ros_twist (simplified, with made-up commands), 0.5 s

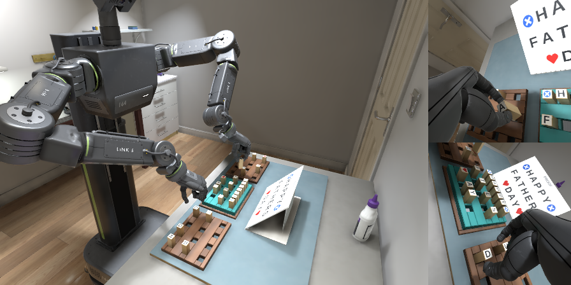R 465 -146 85, -1 -1 -100, 78 62 -2, 22, tips 12 15 104, 12 64 105, 5 36 62, -8 34 54, -19 34 48. L 516 104 114, 0 1 -100, -77 -64 0, 4, tips 13 -27 104, 13 -50 105, 5 -38 53, -8 -35 47, -18 -35 43. Base. Camera 791 -657 588, -41 79 -45, 89 46 1

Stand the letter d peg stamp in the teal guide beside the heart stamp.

right_twist: {linear: {x: 0.001, y: -0.001, z: -0.017}, angular: {x: -0.01, y: -0.01, z: 1.24}}
right_gripper: {position: 0.023}
right_thumb: {thumb_x: 0.000, thumb_y: 0.000, thumb_z: 0.000}
right_index: {index_x: 0.000, index_y: 0.000, index_z: 0.000}
right_middle: {middle_x: 0.000, middle_y: 0.000, middle_z: 0.000}
right_ring: {ring_x: 0.000, ring_y: 0.000, ring_z: 0.000}
right_little: {little_x: 0.001, little_y: -0.003, little_z: 0.005}
left_twist: {linear: {x: 0.000, y: -0.090, z: -0.008}, angular: {x: -0.01, y: 0.01, z: -0.98}}
left_gripper: {position: 0.000}
left_thumb: {thumb_x: 0.000, thumb_y: 0.000, thumb_z: 0.000}
left_index: {index_x: 0.000, index_y: 0.000, index_z: 0.000}
left_middle: {middle_x: 0.000, middle_y: 0.000, middle_z: 0.000}
left_ring: {ring_x: 0.000, ring_y: 0.000, ring_z: 0.000}
left_little: {little_x: 0.000, little_y: 0.000, little_z: 0.000}
cmd_vel: {linear: {x: 0.000, y: 0.000}, angular: {z: 0.000}}
